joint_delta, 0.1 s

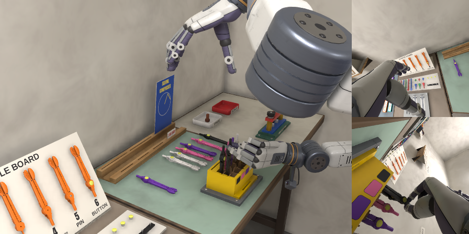R joints -30 17 -10 120 5 11 -90, 446 -195 151, 93 -33 15, 33 94 3, 0, tips 15 38 124, 16 57 126, 6 45 64, -10 42 57, -21 41 52. L joints 102 23 -74 106 69 -101 78, 523 20 432, 0 0 -100, -100 0 0, 96, tips 15 12 123, 21 -106 124, 4 -106 125, -13 -107 122, -28 -104 102. Torso joints 760. Base. Camera 444 787 643, 15 -91 -39, -98 -18 4

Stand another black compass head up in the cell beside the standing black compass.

R506497494460495533501500t501509497i502490497m500500500r500500500l500500500 B500500500
